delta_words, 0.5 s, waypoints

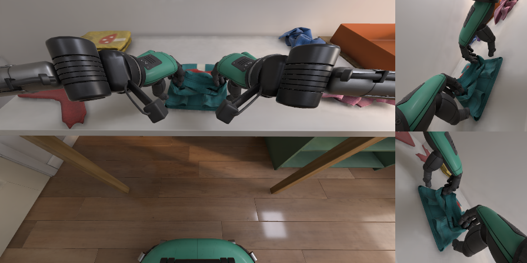R 73 243 322, 2 89 45, -52 -38 77, 36, tips 15 21 124, 21 72 125, 4 73 125, -12 73 122, -27 75 109. L -72 242 324, 2 90 44, -60 37 -71, 37, tips 15 -21 124, 21 -73 125, 4 -73 125, -12 -73 122, -28 -75 109. Base. Head 0 32. Camera 1085, 0 81 59, 100 0 0

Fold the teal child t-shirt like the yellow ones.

R right 1 up 30 away 1 tipnear 9 cw 1 tipleft 1 open 40t500480500i500520500m500520500r500520500l500516499 L left 1 up 29 away 1 tipnear 9 ccw 1 open 40t500520500i500480500m500480500r500480500l501482499 B500500500
